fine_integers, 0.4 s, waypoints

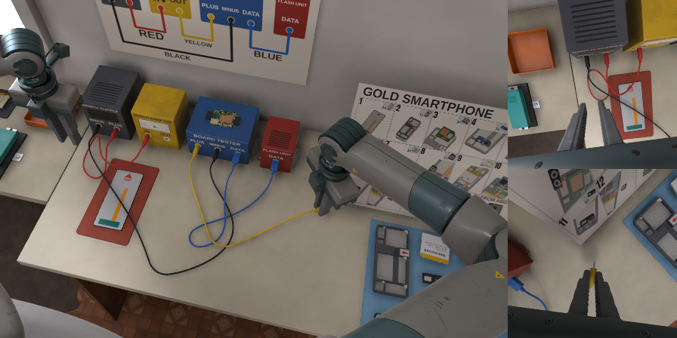R 566 -299 68, 1 0 -100, -80 -60 0, 11. L 570 301 136, 0 0 -100, 0 -100 0, 23. Base. Camera 62 -233 985, 52 10 -85, 23 -97 2
56604,-29854,6754,-28109,13997,-81,1068,56970,30063,13572,-31387,-50,-58,2262,0,0,0

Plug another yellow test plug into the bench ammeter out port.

58076,-13894,10449,-30040,9307,-17,0,56992,30124,13536,-31394,-50,-54,2262,-13,-3,-2
